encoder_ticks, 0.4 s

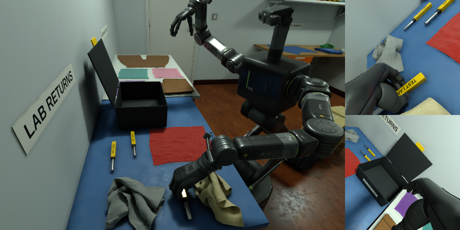R joints 163 72 -95 100 102 -109 30, 361 -389 427, 0 0 -100, 100 0 0, 96, tips 15 -12 123, 21 106 124, 4 106 125, -13 107 122, -28 104 102. L joints 93 37 -91 63 85 -46 6, 700 237 16, 0 0 -100, -93 37 0, 13, tips 16 -36 123, 20 -64 125, 4 -64 124, -13 -62 122, -28 -62 109. Torso joints 187. Base. Camera 949 555 577, -43 -73 -53, -88 47 5
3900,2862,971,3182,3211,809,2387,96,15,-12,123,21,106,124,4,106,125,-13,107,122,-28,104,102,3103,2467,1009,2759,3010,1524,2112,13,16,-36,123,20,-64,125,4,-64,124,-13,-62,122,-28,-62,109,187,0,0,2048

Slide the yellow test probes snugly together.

3900,2862,971,3182,3211,809,2387,96,15,-12,123,21,106,124,4,106,125,-13,107,122,-28,104,102,3125,2474,1018,2771,3013,1496,2115,0,16,-52,117,20,-53,121,4,-60,123,-13,-61,121,-28,-62,109,187,0,0,2048
